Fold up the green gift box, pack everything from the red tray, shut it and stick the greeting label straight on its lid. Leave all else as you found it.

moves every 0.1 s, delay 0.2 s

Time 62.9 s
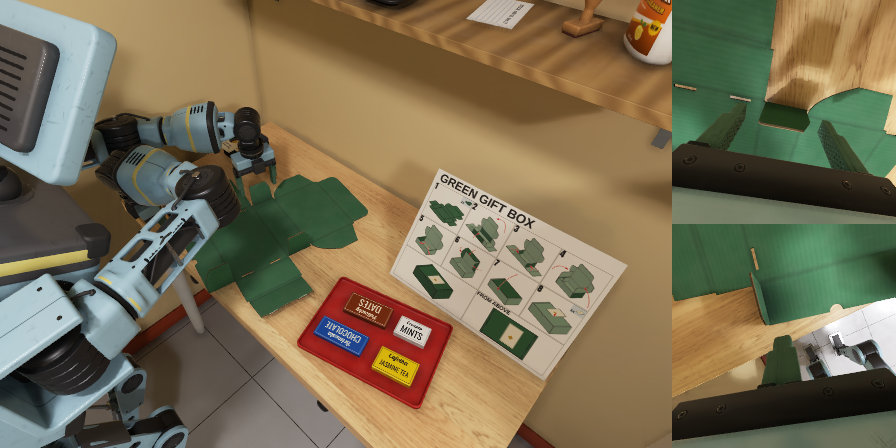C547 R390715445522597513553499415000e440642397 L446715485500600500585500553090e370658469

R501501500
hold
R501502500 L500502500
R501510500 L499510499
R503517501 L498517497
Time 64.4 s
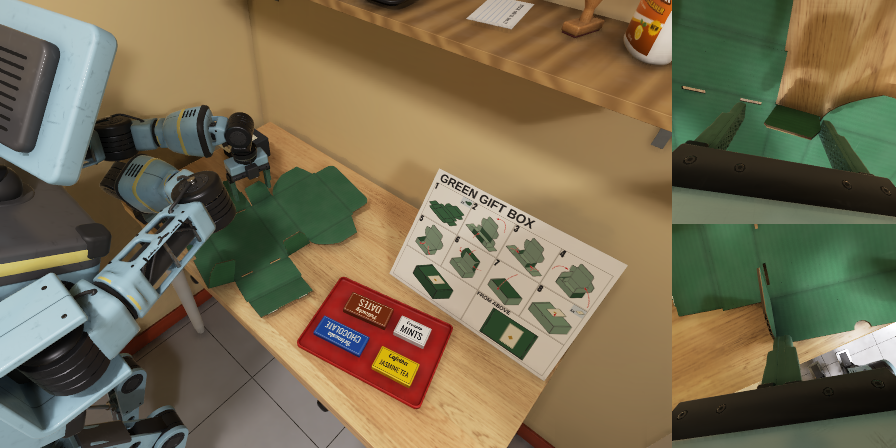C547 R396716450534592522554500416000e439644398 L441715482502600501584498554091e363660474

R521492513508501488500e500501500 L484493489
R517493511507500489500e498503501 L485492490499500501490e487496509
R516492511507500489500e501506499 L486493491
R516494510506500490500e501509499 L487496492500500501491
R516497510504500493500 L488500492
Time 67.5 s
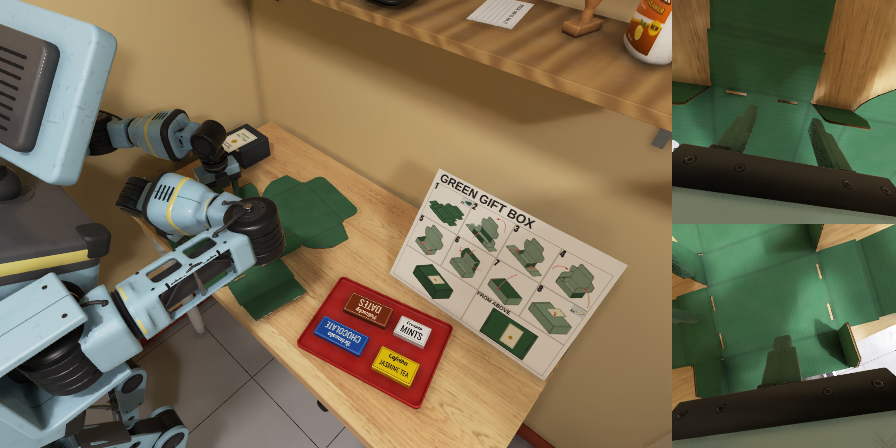C547 R423705423536590523554501416000e471644374 L424714470500600500584500554065e347663482

R537502465493500509500
R538502467494501509500
R540502467494501509500e521498439
R540502468494500508500e515497441
R540503469494500508500e510498443
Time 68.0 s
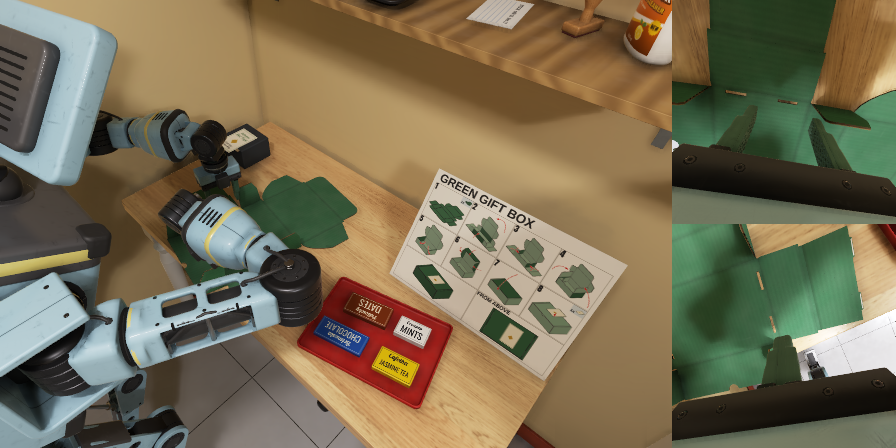C547 R443706404519597513554500416000e486645342 L424714470500600500584500554065e348663482

R541505471494500508500
R543507475495500508500
R545511482495500507500
R544516487496500506500
R533526493497500504500
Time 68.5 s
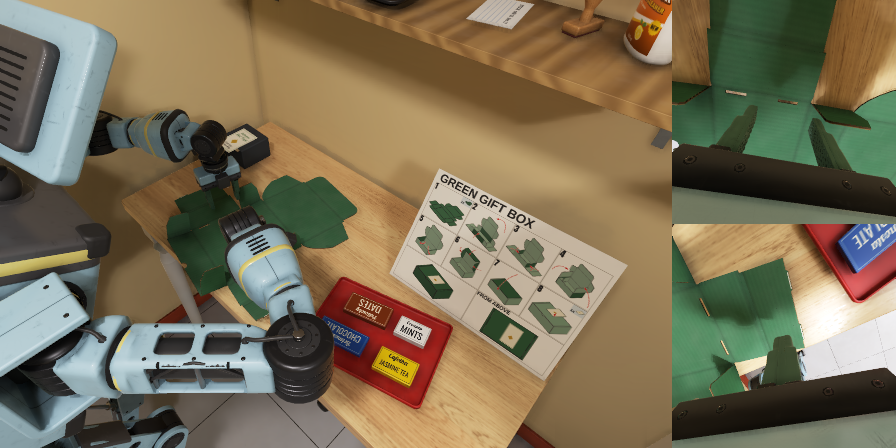C547 R466709389504600503554500416000e489646315 L424714470500600500584500554065e348663482

R520533496498500502500e499510499
R509523499
R503508500
R500501500
hold
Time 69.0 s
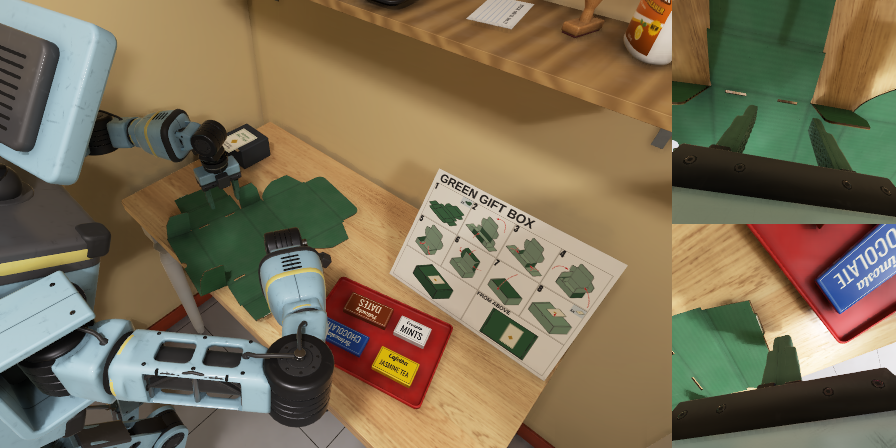C547 R476721387500600500554500416000e488649313 L424714470500600500584500554065e348663482

R498497500 L501498501500500500507
R489481501 L505486505
R478465503 L511474512500499499516
R468465509501500499500 L522479522500497499500
R460475516501499499500e502490525 L529495528500497500506
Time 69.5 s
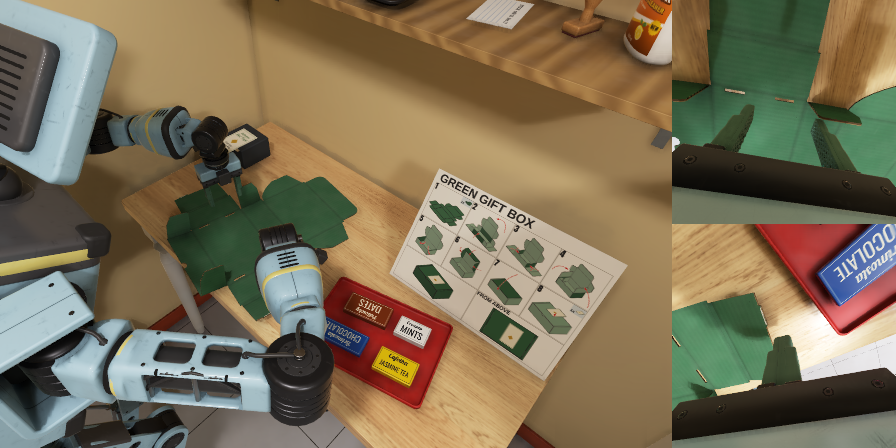C547 R471713388500600500554500416000e489647313 L426709472500600500584500555084e349660482

R456487521501499498500e501492537 L526516525500498500500
R455494523501499498500e498495544 L517528517500498500500e517505489
R454497524501499498500 L507522509
R454496525502499498500 L502508503
R454497524502499498500
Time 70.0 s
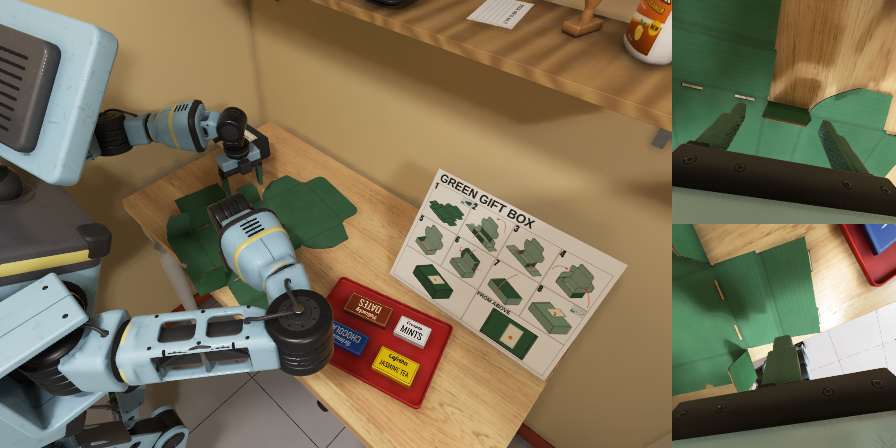C547 R448705399504600502555500417000e488643333 L437715483500600500581501558090e360660477

R454497524502499498500e484497551
R454497524502499498500e480496551
R454497525502499497500e476497551
R454498525502499497500e472499550
R455498526503499497500e467498548
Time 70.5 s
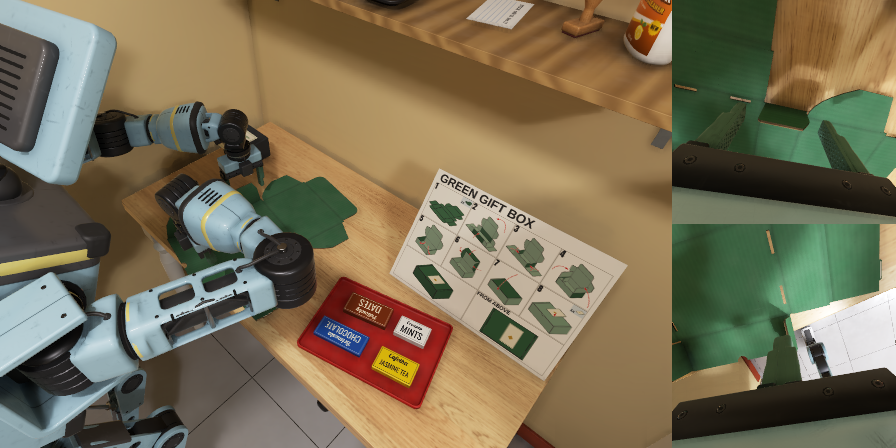C547 R423704412509599506557500417000e479642361 L437715483500600500581500558090e360660476

R456499527503499497500e464498545
R457500529503499496500
R458502530504499496500
R459503531504500495500
R460506532504500495500
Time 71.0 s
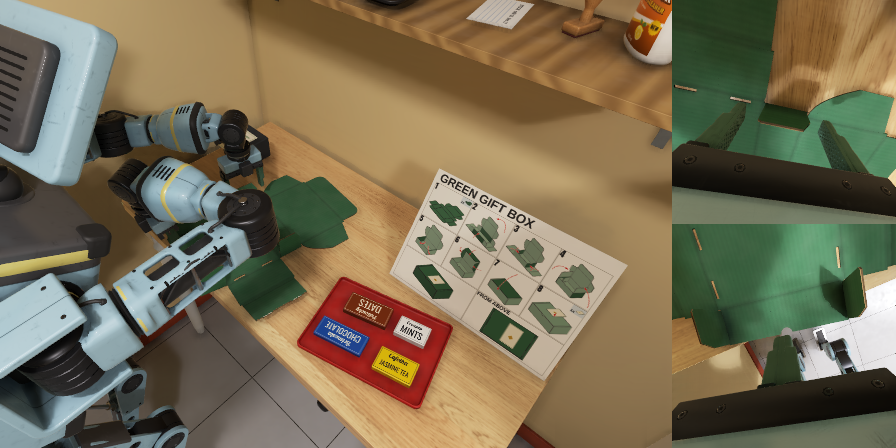C547 R400703427516598511558500418000e459642385 L437715483500600500581500558090e360660477

R463510531504500495500e453502527
R474523527504500496500e464510518
R486533521503499498500e478528509
R496526512e491527503
Re499512500
